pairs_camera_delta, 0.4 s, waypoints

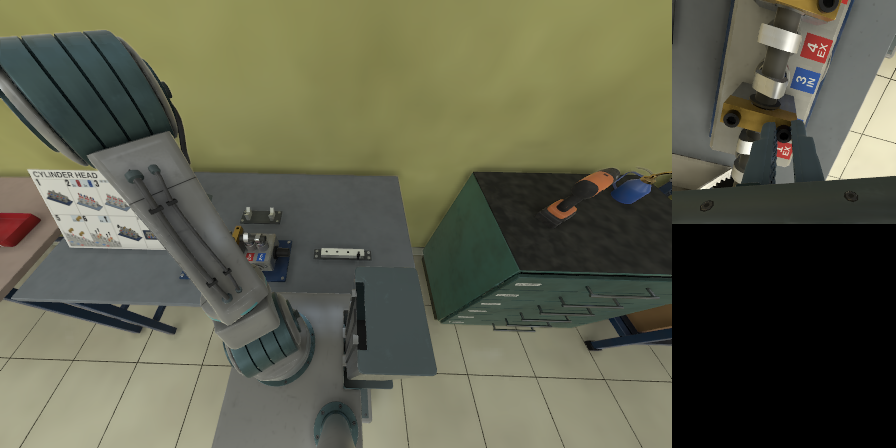R -416 39 680, 0 58 81, 34 76 -55, 12. Base. Head -89 54. Camera 766, 0 -58 -81

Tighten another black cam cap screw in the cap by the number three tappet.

position x=+0 y=-1 z=+0 rotation rx=-0.1 ry=+32.2 rz=+44.7 grip=-11 | base forward=+0 left=+0 turn_left=+0.0 | head pan=+0.1 tilt=+0.0
